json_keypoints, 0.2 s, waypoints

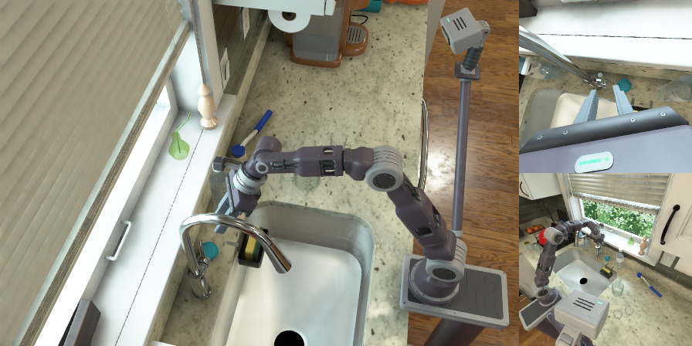R 657 30 231, 44 28 -86, 39 -92 -10, 32. Camera 372 629 1288, 17 -58 -80, -97 -23 -4
{"arm": {"points": [604.4, -3.2, 333.7, 646.6, 54.2, 233.7, 666.9, 6.4, 228.5]}}

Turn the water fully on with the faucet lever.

{"arm": {"points": [623.4, 10.0, 313.7, 668.6, 69.6, 216.3, 690.0, 22.3, 211.3]}}
